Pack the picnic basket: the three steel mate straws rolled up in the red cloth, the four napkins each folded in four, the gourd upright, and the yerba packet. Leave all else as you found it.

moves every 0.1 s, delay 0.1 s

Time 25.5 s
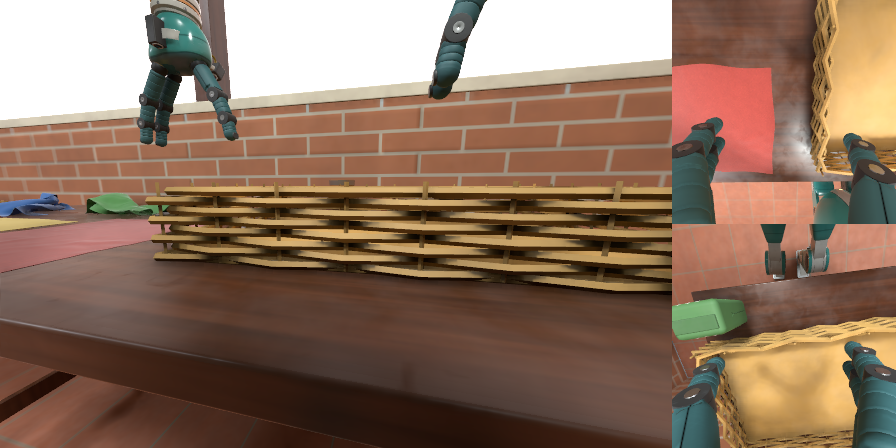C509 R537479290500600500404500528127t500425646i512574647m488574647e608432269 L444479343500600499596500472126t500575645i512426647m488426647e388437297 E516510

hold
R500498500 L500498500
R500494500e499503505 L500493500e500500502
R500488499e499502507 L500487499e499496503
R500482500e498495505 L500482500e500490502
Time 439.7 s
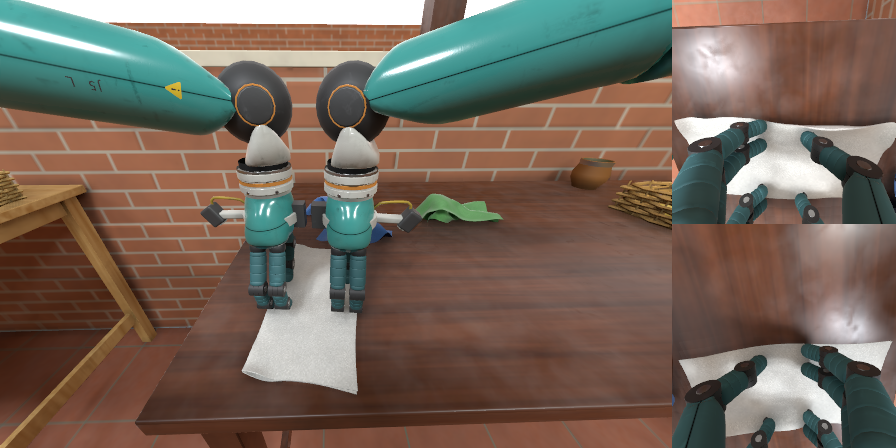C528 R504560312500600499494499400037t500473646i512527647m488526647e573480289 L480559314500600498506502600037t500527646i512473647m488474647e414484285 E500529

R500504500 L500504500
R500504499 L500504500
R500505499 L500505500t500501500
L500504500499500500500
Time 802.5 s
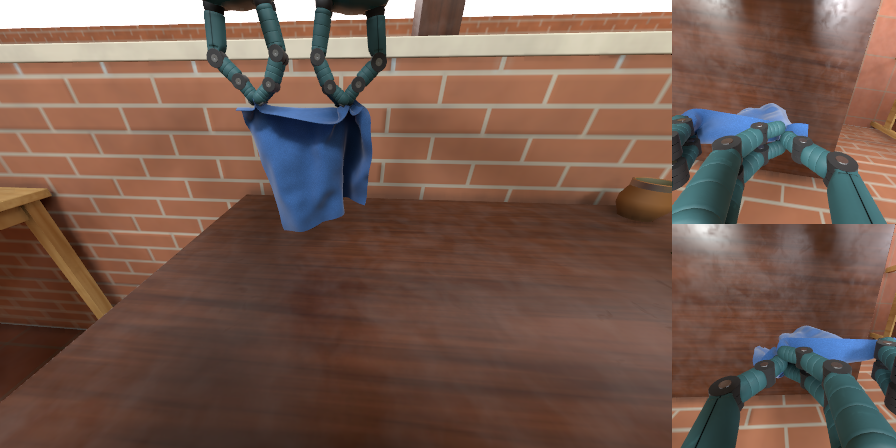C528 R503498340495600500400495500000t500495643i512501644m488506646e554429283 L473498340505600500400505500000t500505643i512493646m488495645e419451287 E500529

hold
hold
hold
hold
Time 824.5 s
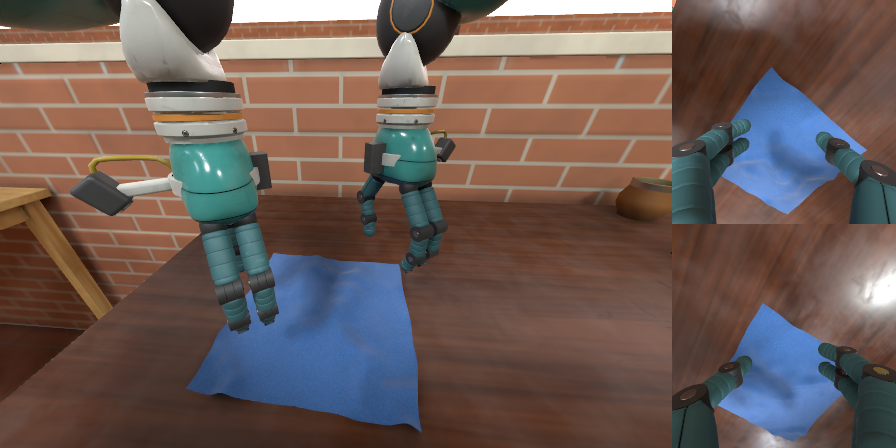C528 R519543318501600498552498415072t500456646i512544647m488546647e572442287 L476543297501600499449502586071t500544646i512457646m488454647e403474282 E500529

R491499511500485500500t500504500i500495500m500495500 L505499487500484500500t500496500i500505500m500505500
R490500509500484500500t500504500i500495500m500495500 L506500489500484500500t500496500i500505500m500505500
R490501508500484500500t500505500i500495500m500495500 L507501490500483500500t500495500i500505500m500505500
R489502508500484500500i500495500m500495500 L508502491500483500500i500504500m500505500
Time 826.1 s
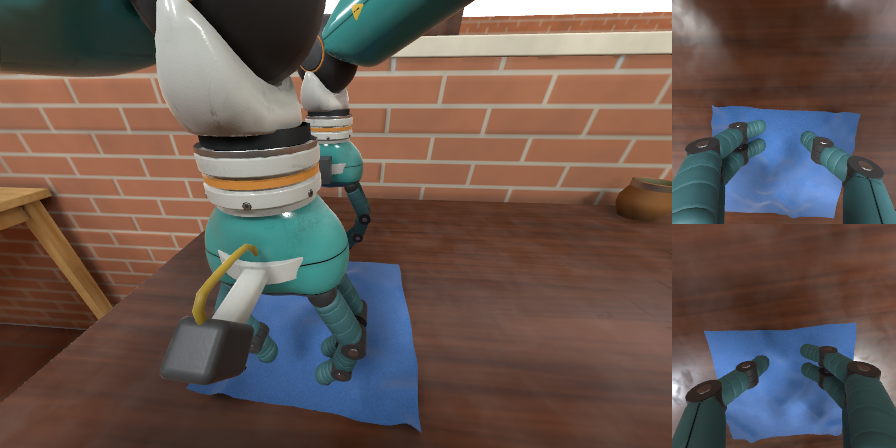C528 R499548329502600500599498485033t500476645i512525646m488526646e554458291 L492548282502600500401502514036t500526645i512473646m488473646e416483286 E500529

Rm500501501
R500501500i500501500 Li500498501
R500504500 L500504500
R500508501 L500508501
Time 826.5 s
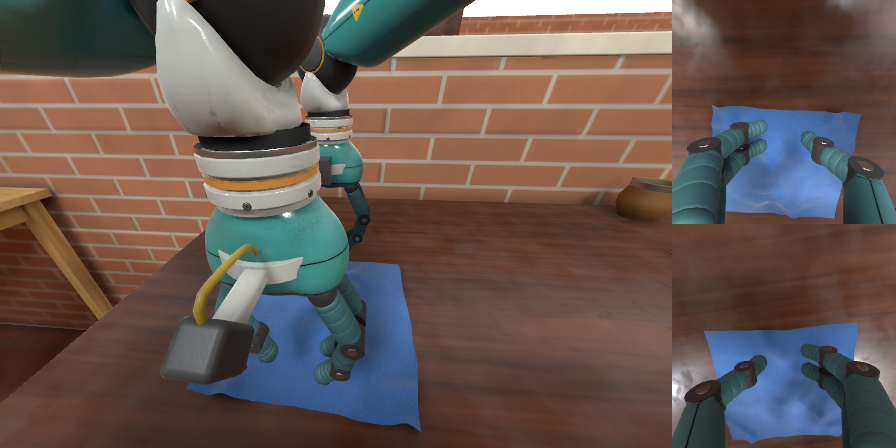C528 R499548329502600500599498485037t500473646i512526647m488527647e554458291 L492548282502600500401502514037t500527645i512474646m488474646e416483286 E500529

R499513501 L500513501500500501500
R498516501 L501516502
R498518501500499501500 L501517502
R499518501e495510500 L501517502
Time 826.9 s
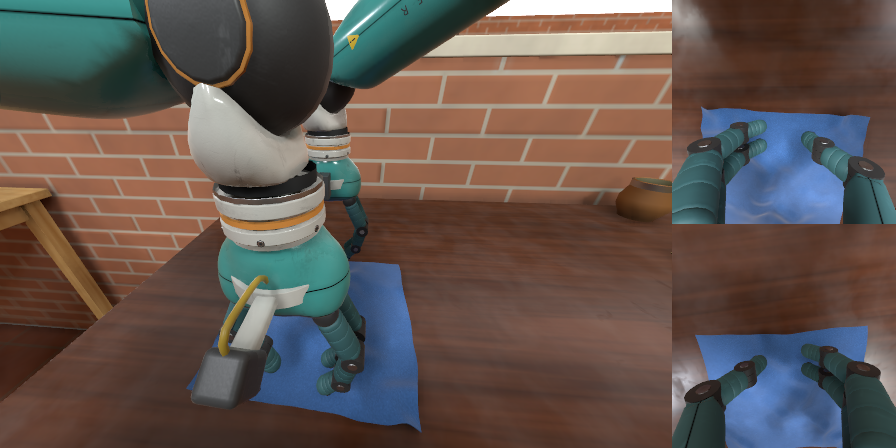C528 R498554330502600500599498485037t500473646i512527647m488527647e552462291 L492554283501600499401501514037t500528645i512473647m488474646e417486285 E500529

R500514502 L500514501
R499510501 L500510501
hold
R500501500
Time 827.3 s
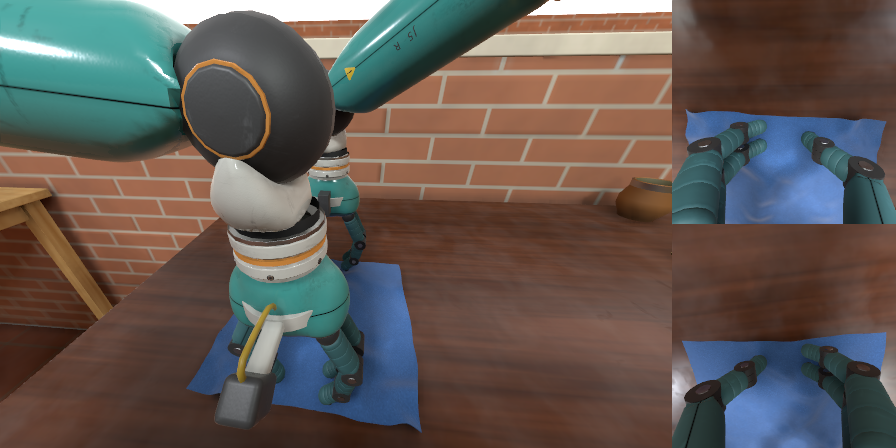C528 R498560330501600500599499486037t500473646i512527647m488527647e551466291 L492560283501600500401501514037t500528645i512473647m488474646e417490284 E500529

hold
hold
L500501500
R500502500 L500502500
R500504500 L500503500
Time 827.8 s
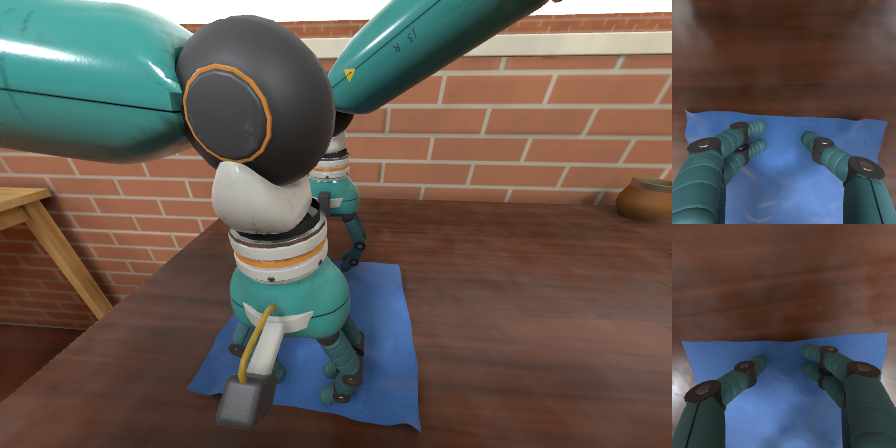C528 R498560330501600500599499486037t500473646i512527647m488527647e551466291 L492560283501600500401502514037t500528645i512473647m488474646e417490284 E500529

R500505500 L500503500
R500504500 L500504500
R500505500 L500504500
L500505500500499501500
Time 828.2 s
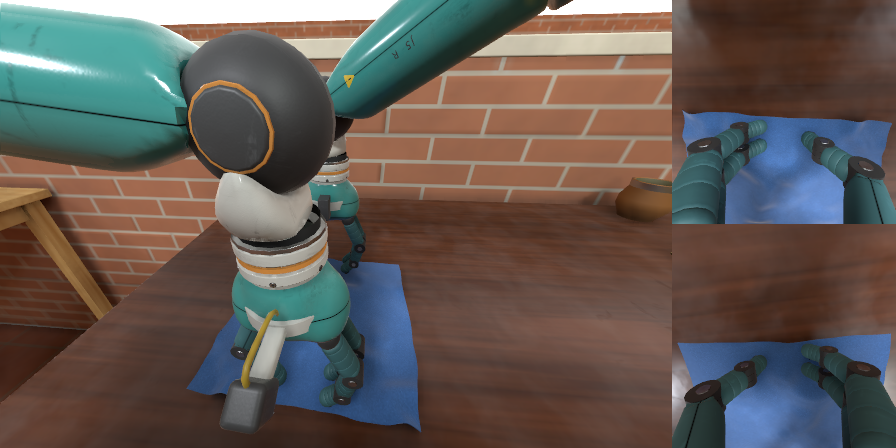C528 R498561330501600500599499486037t500473646i512527647m488526647e550467291 L492561284502600500401502514037t500528645i512474646m488474646e417491284 E500529

hold
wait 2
Rt500503500i500498500m500498500 L499504500500500500500i500500501
Rt500508498i500494499m500494499 Lt500495499i500503500m500503500
R500504500t500513497i500490498m500490498 L499503500500500499500t500491498i500506499m500506499
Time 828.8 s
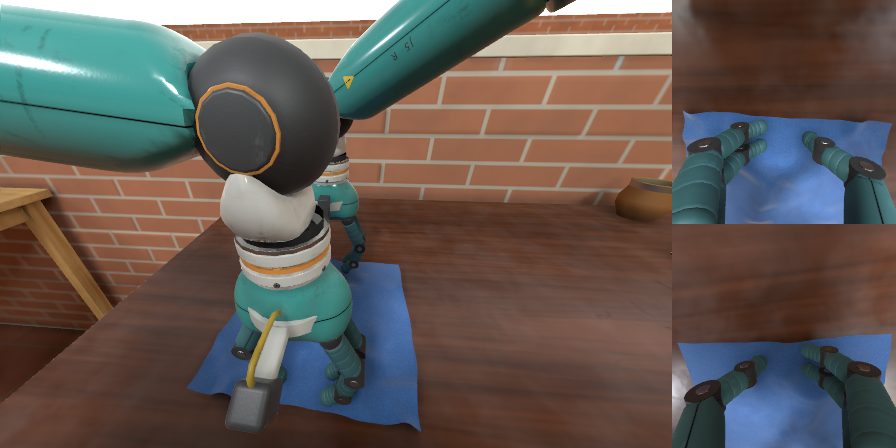C528 R498561331501600500599499486037t500473645i512527647m488527647e550467291 L492561284501600500401501514037t500528645i512475646m488474646e418491285 E500529

R501503499499500499500t500513496i500490498m500490498 Lt500487497i500509498m500509498
Rt500510497i500492498m500491498 Lt500491498
R499502500500500499500t500507498i500493499m500493499 L499502500500500499500t500491498i500508499m500508499
Ri500495499m500495499 L499502500i500506499m500506499
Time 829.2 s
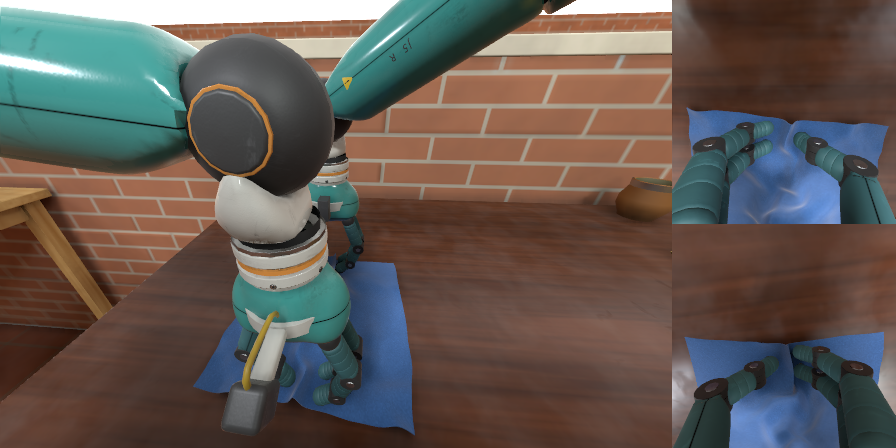C528 R498562330502600499599498486013t500487642i512516644m488516644e550468291 L492561283502600500401502514019t500518643i512482644m488481644e417491284 E500529

R499502500500500499500t500504500i500495500m500496500 L499502500t500494499i500505500m500506500
R500503500t500503500i500496500m500496500 L499503500t500495499i500505499m500505499
R500504500t500504500i500496500m500496500 L499503500499500499500i500504500m500504500
R500504500500500499500t500504499i500496500m500496500 L499504500t500496500i500504500m500504500
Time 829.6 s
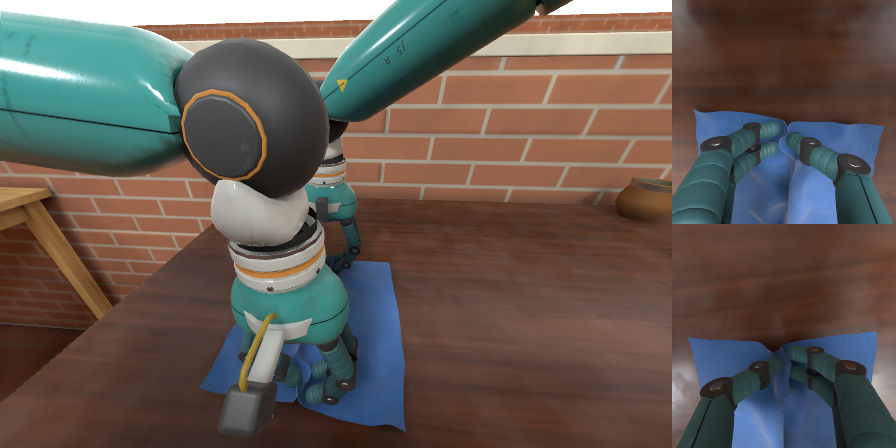C528 R498562330504600499599496486004t500491642i512511644m488512644e548468291 L492562283503600500401503514005t500511641i512489643m488488644e417491284 E500529

R500505500t500505499m500496500 Li500503500
Rt500504499i500497500m500496500 L499504500500500500500t500497500i500503500m500503500
R500505500499499499500t500505499i500496500 L499504500500500499500t500496499i500504500m500504500
Ri500496499m500496499
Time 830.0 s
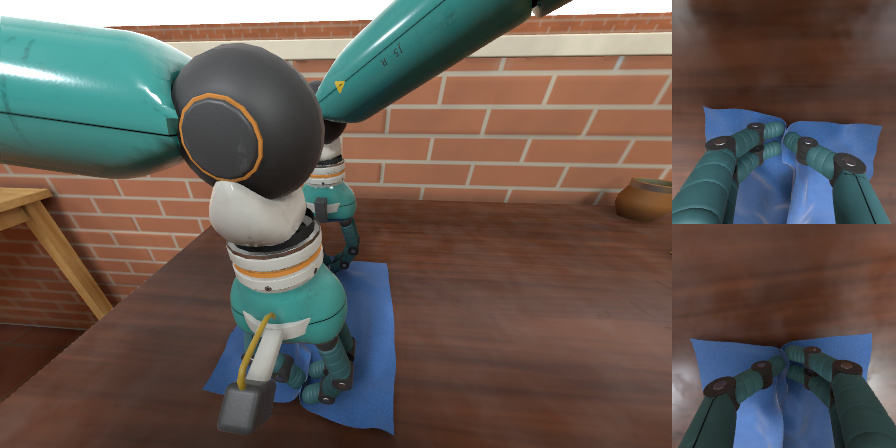C528 R498562331505600500599495486000t500493642i512509644m488509644e548468291 L492562284505600499401505514000t500508642i512492643m488491644e416492284 E500529

R500505499500500499500t500505498i500495499m500496499 Lt500496499i500504500m500504500
Rt500505498 L498503501t500495499
R501504500 Lm500504499
Rm500496499 L499503501500500500500t500495498i500504499
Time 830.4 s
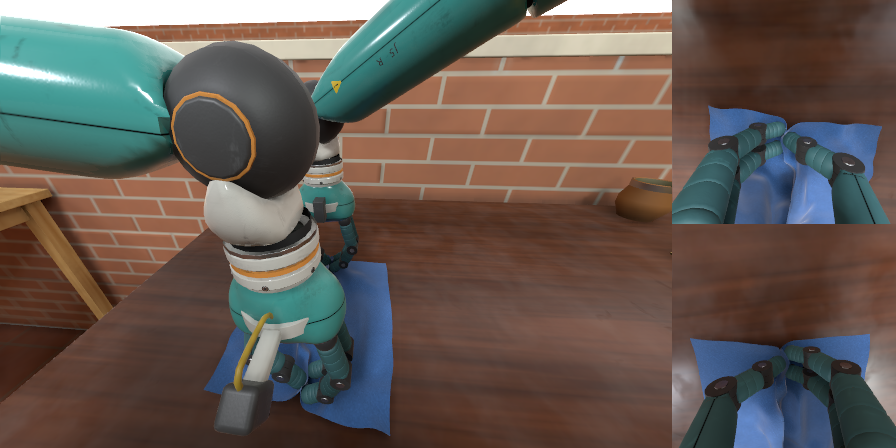C528 R498562331506600500599494486000t500493642i512508644m488508644e547468291 L492562283506600499401506514000t500507642i512493644m488493644e415492283 E500529

Rt500506498 Lt500494498i500505499m500505499
Rm500496499
Ri500495499
Rm500495499 Li500506498m500506498
hold
Ri500494498 Lt500493497
Rt500507497
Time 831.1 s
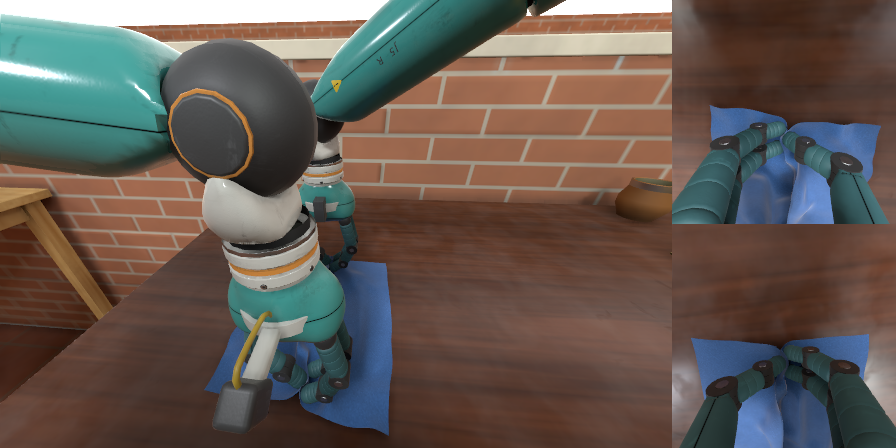C528 R498562331506600500599494486000t500493643i512507645m488507644e547468291 L492562284506600499401506514000t500507643i512494644m488493645e415492283 E500529

R500504499
R501500499 L498499500
R501494499499500501500m500495498 L498494500500500501500
R500486500500500502500 L500486501500499502500
R500479500500500502500m500495498 L500481501500499502500i500506498
R499479499 L498480500
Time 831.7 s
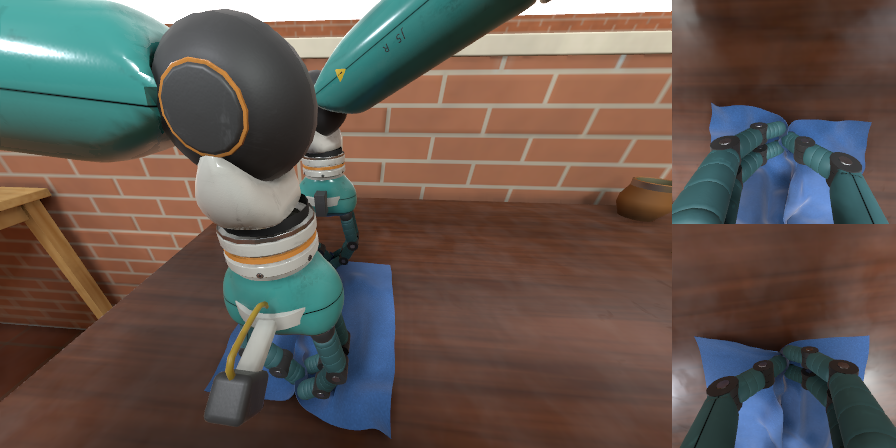C528 R498558330505600499599495486000t500494643i512507645m488507645e549465291 L492558284505600499401505513000t500506642i512494645m488494645e415489284 E500529

R497480499500500501500 L496479500500500501500
R494480501500500501500 L493480500m500506498
R493481501 L492481501500500501500
R490482501 L491482501
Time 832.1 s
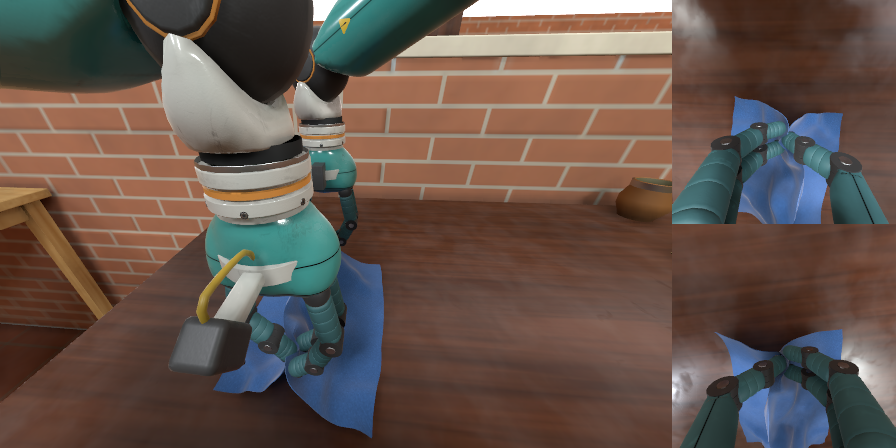C528 R497549330503600499599497486000t500494643i512507645m488507645e551459291 L490549284503600500401503513000t500506643i512494645m488494645e414484285 E500529

R488482501 L489482501t500493497
R487483501500500501500 L488483502499500501500
R488484501 L487483502
R487485502500500501500 L487484501500500501500i500507497
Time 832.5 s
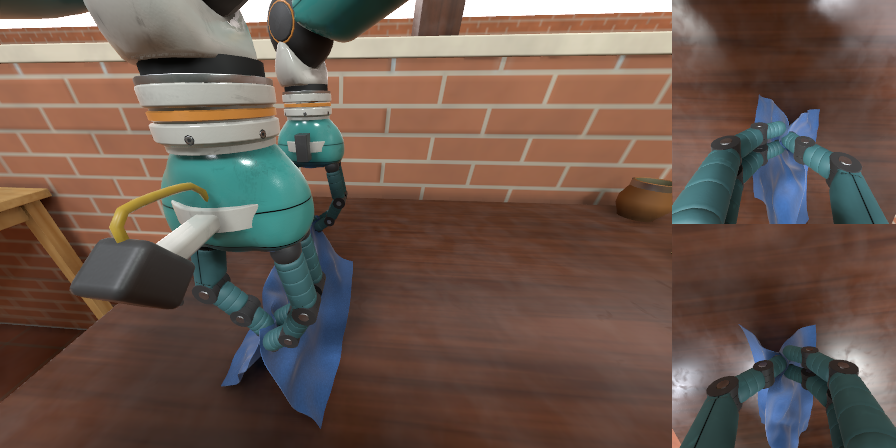C528 R492541331502600499599498486000t500494643i512507645m488507645e548456290 L485541284502600499401502513000t500506643i512494645m488494645e410478284 E500529

R485485502 L486485502
R484487502500499501500 L484487502500500501500
R483488502 L483488502
R486491501500500501500 L486491502500500501500
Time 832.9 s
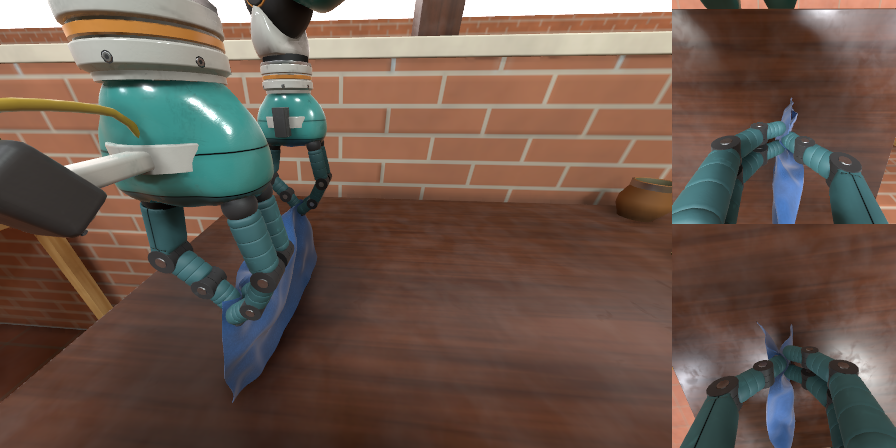C528 R485534332501600500599499487000t500494643i512507645m488507645e543454289 L479534285501600500401501513000t500506643i512494645m488494645e404473282 E500529

R490494501 L490495501
R495497501 L495497501500500501500
hold
hold
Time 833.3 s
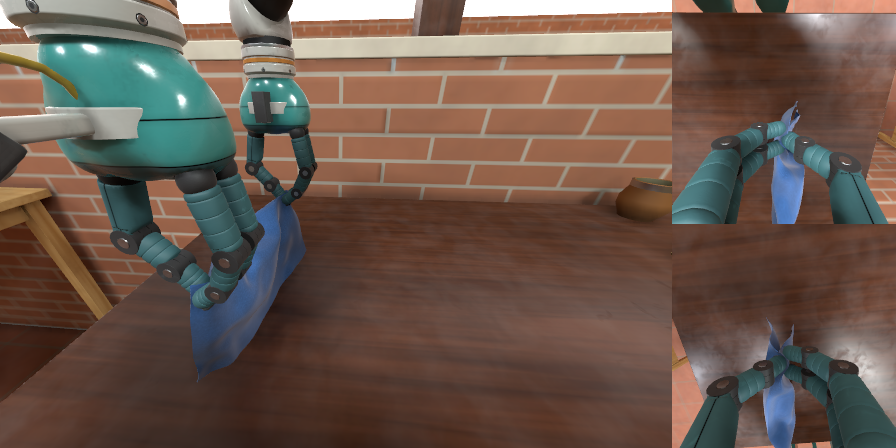C528 R481531332500600500599500487000t500494643i512507645m488507645e538454288 L474531286500600500401500513000t500506643i512494645m488494645e400471280 E500529

hold
hold
hold
hold
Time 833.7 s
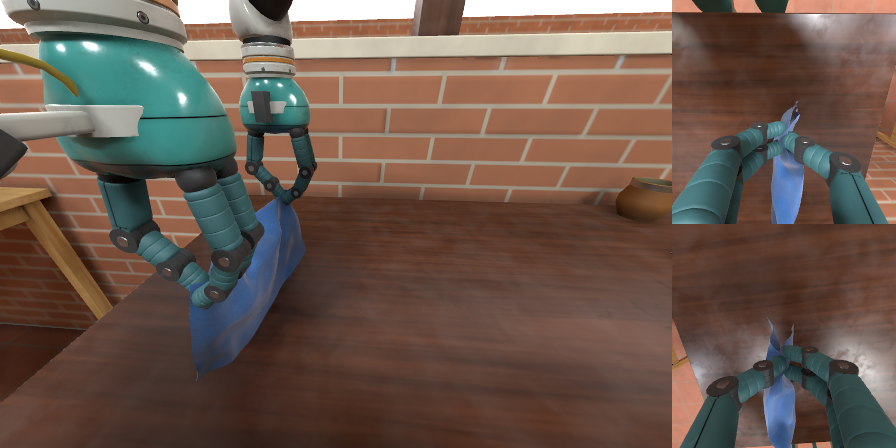C528 R481531332500600500599500487000t500494643i512507645m488507645e538454288 L474531286500600500401500513000t500506643i512494645m488494645e400471280 E500529

hold
hold
hold
hold
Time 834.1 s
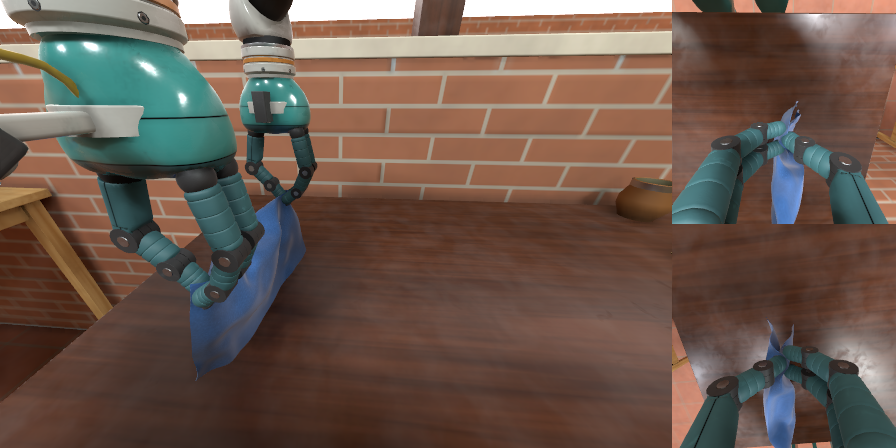C528 R481531332500600500599500487000t500494643i512507645m488507645e538454288 L474531286500600500401500513000t500506643i512494645m488494645e400471280 E500529

R503503500500500501500 L503503499
R507506501 L507506499500500501500
R511509501500500502500 L512510499500500502500
R514511500501500503500 L515511499500500502500
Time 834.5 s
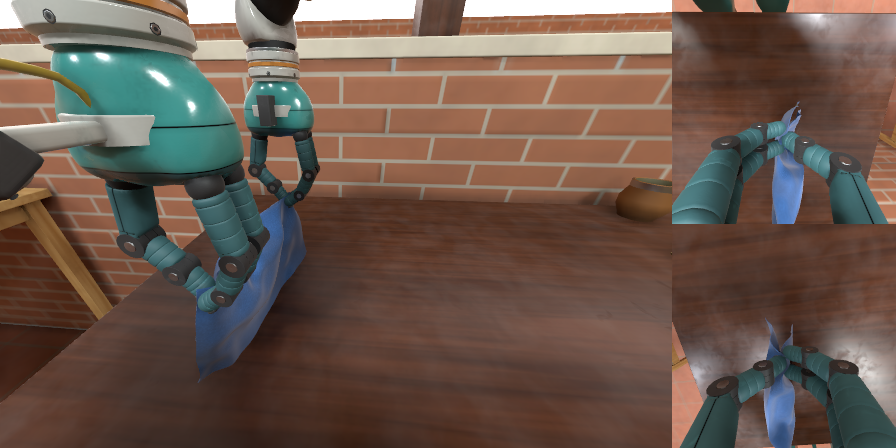C528 R482532332499600500599501487000t500494643i512507645m488507645e540455288 L476532286499600500401499513000t500506643i512494645m488494645e402472281 E500529

R516512499501500503500 L517511498500500503500
R517511498500500503500 L517510498501500504500
R518510498500500504500 L517510498501500504500
R518510498501500505500 L518510497501500504500
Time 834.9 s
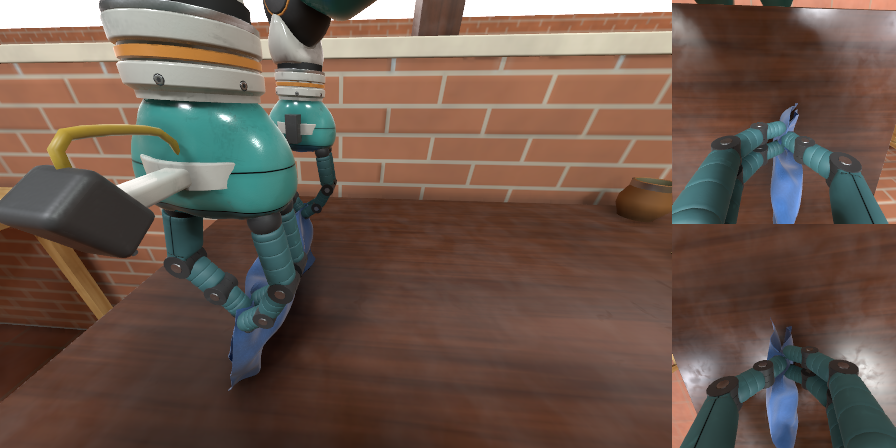C528 R489537332495600501599505487000t500494643i512507645m488507645e550455290 L483537285494600500401494513000t500506643i512494645m488494645e412475285 E500529

R518510498501500505500 L518510497501500504500
R518510497500500505500 L518509498501500504500
R517510497500500505500e523500499 L517510498501500505500
R517511498500500505500 L517511498501500506500
